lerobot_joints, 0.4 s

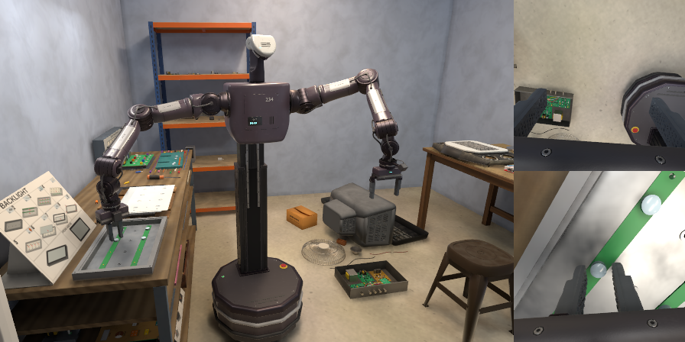R joints 12 84 -44 66 -58 7 37, 309 -649 794, 0 0 -100, -55 83 0, 26. L joints -49 122 13 95 -48 16 119, 439 455 897, 0 0 -100, 0 -100 0, 110. Torso joints 765. Base. Camera 1582 -403 1418, -92 24 -30, 25 97 -1
{"right_j1.pos": 11.6, "right_j2.pos": 84.3, "right_j3.pos": -44.0, "right_j4.pos": 65.9, "right_j5.pos": -57.7, "right_j6.pos": 7.3, "right_j7.pos": 37.4, "right_grip.pos": 24, "left_j1.pos": -49.4, "left_j2.pos": 121.5, "left_j3.pos": 13.4, "left_j4.pos": 95.5, "left_j5.pos": -48.2, "left_j6.pos": 16.3, "left_j7.pos": 119.3, "left_grip.pos": 100, "t1.pos": 765.1, "forward.pos": 0.0, "left.pos": 0.0, "turn_left.pos": 0.0}

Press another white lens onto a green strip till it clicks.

{"right_j1.pos": 8.8, "right_j2.pos": 91.6, "right_j3.pos": -45.1, "right_j4.pos": 73.9, "right_j5.pos": -54.9, "right_j6.pos": 10.8, "right_j7.pos": 45.2, "right_grip.pos": 24, "left_j1.pos": -49.4, "left_j2.pos": 121.6, "left_j3.pos": 13.5, "left_j4.pos": 95.5, "left_j5.pos": -48.2, "left_j6.pos": 16.3, "left_j7.pos": 119.4, "left_grip.pos": 100, "t1.pos": 765.1, "forward.pos": -0.1, "left.pos": 0.0, "turn_left.pos": 0.0}
